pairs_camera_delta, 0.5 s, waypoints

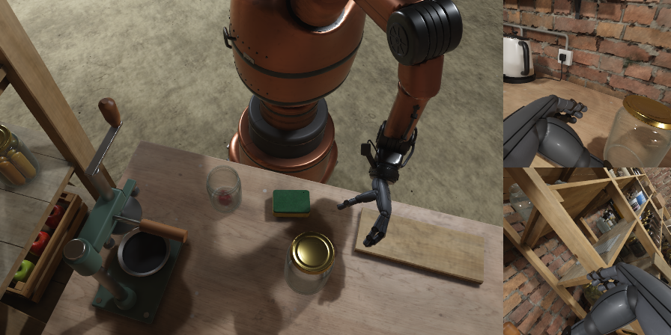R -233 -382 871, -6 87 -49, -100 -4 5, 81, tips 13 -10 103, 18 89 104, 3 90 105, -11 90 102. L 228 125 960, -75 63 22, -47 -74 48, 81, tips 13 10 103, 18 -89 104, 3 -90 105, -11 -90 102. Camera 1911, -1 -51 -86

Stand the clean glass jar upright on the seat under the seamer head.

R: position x=-1 y=+0 z=+0 | L: position x=-1 y=+7 z=+4 rotation rx=+1.6 ry=-1.0 rz=+1.1 thumb thumb_x=+0 thumb_y=+1 thumb_z=+0 index index_x=+0 index_y=-1 index_z=+0 middle middle_x=+0 middle_y=+1 middle_z=+0 ring ring_x=+0 ring_y=+0 ring_z=+0
